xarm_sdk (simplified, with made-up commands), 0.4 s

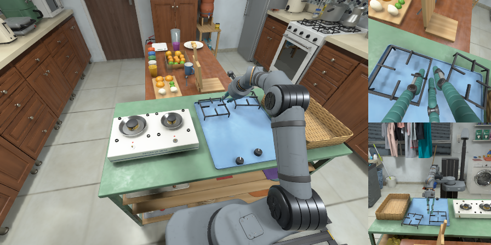R 707 -226 84, 56 2 -82, 73 -49 49, 28. Base. Head -10 47. Camera 20 154 667, 67 -12 -73, -17 -98 0
arm.set_servo_cartesian([707.4, -226.4, 84.3, 149.5, -16.7, 65.8])
arm.set_gripper_position(184)
base.move(0.0, 0.0, 0.0)
head.move(-10.0, 46.9)

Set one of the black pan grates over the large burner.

arm.set_servo_cartesian([713.0, -226.3, 77.6, 148.9, -17.0, 65.6])
base.move(0.1, 0.1, 0.0)
